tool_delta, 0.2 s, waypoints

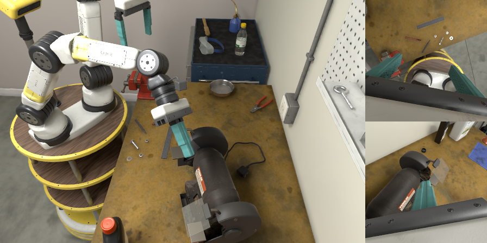R 12 569 482, 37 69 -63, -60 -35 -72, 0. L -171 446 927, 0 100 0, -63 0 -77, 110. Camera 930, 0 68 73, 100 1 0

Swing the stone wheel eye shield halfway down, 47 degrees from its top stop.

R482465462507496498500 L500500500500500500500
